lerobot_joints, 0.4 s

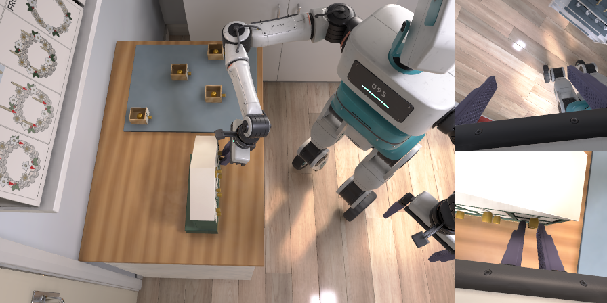R joints 89 35 -89 98 -112 97 -77, 541 -210 967, 28 -26 -93, -67 -74 1, 20. L joints -16 130 39 103 131 -95 35, 377 315 1184, 0 0 -100, 0 -100 0, 128. Torso joints 380. Base. Camera 801 175 2126, -23 -31 -92, -76 65 -3
{"right_j1.pos": 89.2, "right_j2.pos": 35.0, "right_j3.pos": -88.5, "right_j4.pos": 97.9, "right_j5.pos": -111.9, "right_j6.pos": 96.9, "right_j7.pos": -76.6, "right_grip.pos": 16, "left_j1.pos": -16.1, "left_j2.pos": 129.9, "left_j3.pos": 38.6, "left_j4.pos": 103.2, "left_j5.pos": 131.1, "left_j6.pos": -95.4, "left_j7.pos": 34.7, "left_grip.pos": 100, "t1.pos": 380.3, "forward.pos": 0.0, "left.pos": 0.0, "turn_left.pos": 0.0}

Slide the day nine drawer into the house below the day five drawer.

{"right_j1.pos": 89.1, "right_j2.pos": 34.4, "right_j3.pos": -88.4, "right_j4.pos": 100.5, "right_j5.pos": -111.7, "right_j6.pos": 98.1, "right_j7.pos": -73.7, "right_grip.pos": 17, "left_j1.pos": -16.1, "left_j2.pos": 129.8, "left_j3.pos": 38.6, "left_j4.pos": 103.2, "left_j5.pos": 131.1, "left_j6.pos": -95.5, "left_j7.pos": 34.6, "left_grip.pos": 100, "t1.pos": 380.3, "forward.pos": 0.0, "left.pos": 0.0, "turn_left.pos": 0.0}
